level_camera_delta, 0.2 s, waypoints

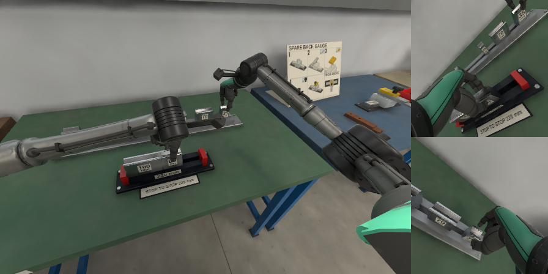R 99 349 582, -1 100 1, -32 -1 95, 22, tips 15 21 124, 15 72 126, 7 43 74, -10 40 66, -22 39 59. L -85 359 322, -8 100 -1, 31 2 -95, 27, tips 16 -24 125, 24 -66 126, 6 -66 126, -10 -43 56, -22 -42 51. Base. Camera 445, 3 67 74, 100 -5 0

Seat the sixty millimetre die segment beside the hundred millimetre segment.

R499519499500500500493t500504500i500493500m500500500r500500500l500500500 L500499499500500500503t499502500i499498500m500498500r500500500l500500500 B500500500
